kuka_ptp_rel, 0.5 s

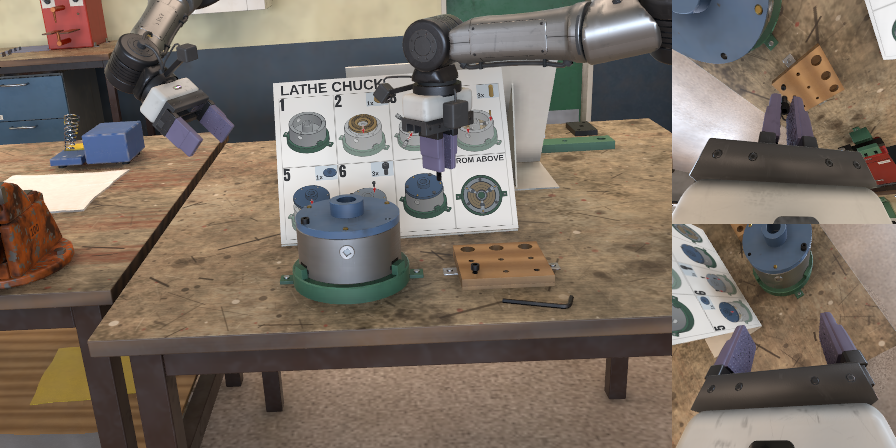R joints 50 69 -72 90 -52 64 -95, 453 -361 222, -6 74 -67, 100 8 0, 80. L joints 64 19 -97 112 -118 86 -18, 361 0 184, 0 0 -100, -92 40 0, 12. Torso joints 518. Base. Camera 1381 438 499, -80 -49 -34, -50 86 -7

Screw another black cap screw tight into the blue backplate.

L: PTP_REL {A1 -5.57, A2 -19.23, A3 4.16, A4 -20.30, A5 -3.32, A6 3.61, A7 28.24}
L: GRIP(0.0)
